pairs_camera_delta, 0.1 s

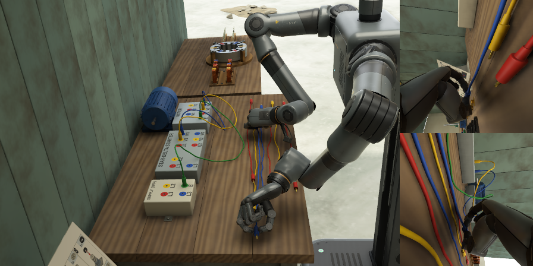R 211 -26 1686, -2 21 98, -99 -14 1, 0, tips 14 32 109, 24 54 110, 6 45 63, -14 43 56. L 147 263 1154, -2 93 -37, 99 7 11, 1, tips 16 -34 107, 25 -57 109, 6 -45 63, -14 -43 56. Base. Camera 814, -10 -88 -47

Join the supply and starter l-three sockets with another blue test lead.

R: position x=+18 y=-6 z=-5 rotation rx=+0.1 ry=+0.3 rz=-0.1 grip=-1 thumb thumb_x=+7 thumb_y=+26 thumb_z=-16 index index_x=-2 index_y=-24 index_z=-20 middle middle_x=+0 middle_y=+0 middle_z=+0 ring ring_x=+0 ring_y=+0 ring_z=+0 | L: position x=+13 y=-5 z=-4 rotation rx=-0.1 ry=+0.0 rz=-0.1 grip=-1 thumb thumb_x=+3 thumb_y=-10 thumb_z=-5 index index_x=-1 index_y=+11 index_z=-7 middle middle_x=+0 middle_y=+0 middle_z=+0 ring ring_x=+0 ring_y=+0 ring_z=+0 | base forward=+0 left=+0 turn_left=+0.0
